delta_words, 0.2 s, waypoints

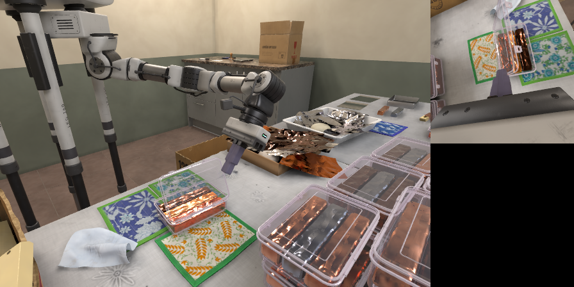R 25 295 520, -47 80 -37, -60 2 80, 0. Camera 1155, -1 40 92, 100 2 0

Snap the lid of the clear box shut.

R left 30 away 20 tipaway 4 tipright 4
